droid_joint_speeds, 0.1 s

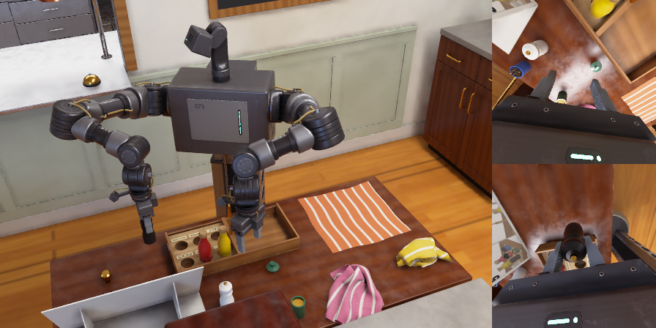R joints 109 26 -111 118 -71 9 58, 463 -181 157, 0 0 -100, -85 -52 0, 39. L joints 112 22 -114 102 -71 17 51, 525 175 189, -1 0 -100, -89 46 0, 66. Torso joints 765. Base. Camera 1634 423 1272, -80 -18 -57, -19 98 -4

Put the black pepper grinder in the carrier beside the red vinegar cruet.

[-0.04, -0.27, 0.12, 0.11, -0.01, -0.04, 0.43, 0.68, -0.08, -0.02, 0.06, -0.21, -0.08, 0.01, 0.53, 0.40, 0.000, 0.000, 0.000, 0.00]
